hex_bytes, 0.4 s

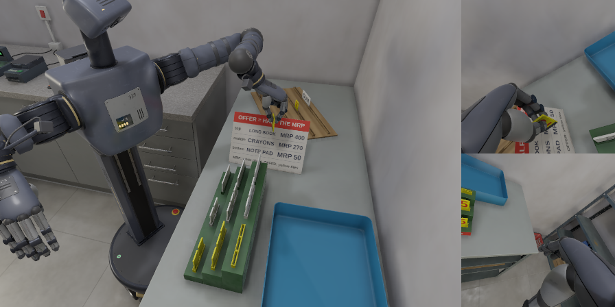R -392 486 333, 0 100 0, 61 0 -79, 96, tips 15 -12 123, 21 106 124, 4 106 125, -13 107 122, -28 104 102. L 137 520 775, 5 100 -1, -100 5 4, 0, tips 15 -40 125, 24 -54 125, 6 -53 125, -10 -42 56, -22 -42 51. Base. Camera 1641, -1 66 76, 100 1 0

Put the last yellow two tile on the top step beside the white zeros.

800800800800800800000800800800800800800800800800800800800800800800C8F9507F180B815888FF8800800800800800800800800800800800800800800800800800800
